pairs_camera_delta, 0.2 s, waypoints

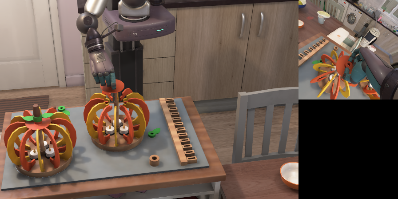R -130 -47 1590, 19 79 58, 28 52 -81, 12, tips 18 28 106, 17 65 108, 6 45 64, -10 41 58, -22 41 52. Base. Camera 1076, 1 -83 -56

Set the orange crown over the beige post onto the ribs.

position x=+11 y=+8 z=+1 rotation rx=-0.3 ry=+0.1 rz=-0.5 grip=-12 thumb thumb_x=+0 thumb_y=+1 thumb_z=-1 index index_x=+1 index_y=-5 index_z=-2 middle middle_x=+0 middle_y=+0 middle_z=+0 ring ring_x=+0 ring_y=+0 ring_z=+0 little little_x=+0 little_y=+0 little_z=+0
